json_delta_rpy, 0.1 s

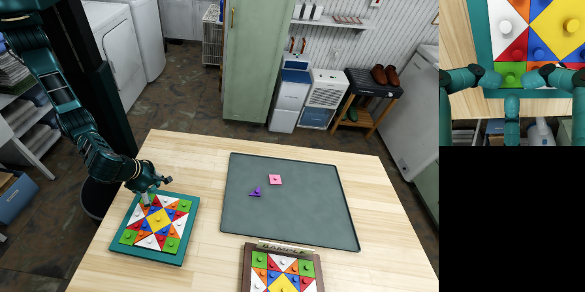R 453 408 58, 0 0 -100, 75 -66 0, 24, tips 0 -20 136, 17 10 136, -17 10 137. Base. Camera 848 628 732, -69 3 -73, 1 100 4

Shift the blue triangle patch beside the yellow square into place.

{"arm": {"position": {"x": 4.4, "y": 3.6, "z": -0.2}, "rotation": {"roll": 0.2, "pitch": 0.2, "yaw": -4.0}}}
